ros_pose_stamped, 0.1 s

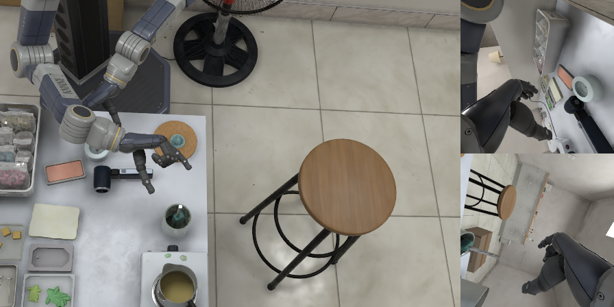R 607 -329 290, 94 -15 -31, 20 98 10, 59, tips 15 -4 124, 15 97 125, 6 43 74, -10 40 66, -22 39 60. L 371 -335 151, 69 -45 -57, 55 84 0, 86, tips 15 4 125, 21 -98 126, 4 -97 125, -12 -98 122, -28 -96 106. Camera 873 -707 1560, -15 38 -91, 72 68 16
right_pose: {position: {x: 0.6065, y: -0.3289, z: 0.2902}, orientation: {x: 0.110, y: 0.803, z: -0.016, w: 0.586}}
right_gripper: {position: 0.0592}
right_thumb: {thumb_x: 0.0155, thumb_y: -0.0040, thumb_z: 0.1243}
right_index: {index_x: 0.0151, index_y: 0.0971, index_z: 0.1254}
right_middle: {middle_x: 0.0064, middle_y: 0.0433, middle_z: 0.0738}
right_ring: {ring_x: -0.0099, ring_y: 0.0399, ring_z: 0.0658}
right_little: {little_x: -0.0216, little_y: 0.0390, little_z: 0.0599}
left_pose: {position: {x: 0.3709, y: -0.3352, z: 0.1514}, orientation: {x: 0.251, y: 0.850, z: -0.133, w: 0.444}}
left_gripper: {position: 0.0863}
left_thumb: {thumb_x: 0.0148, thumb_y: 0.0039, thumb_z: 0.1247}
left_index: {index_x: 0.0209, index_y: -0.0977, index_z: 0.1255}
left_middle: {middle_x: 0.0039, middle_y: -0.0972, middle_z: 0.1255}
left_ring: {ring_x: -0.0124, ring_y: -0.0977, ring_z: 0.1217}
left_little: {little_x: -0.0278, little_y: -0.0957, little_z: 0.1062}

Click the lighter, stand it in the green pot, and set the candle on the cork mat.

finished: true
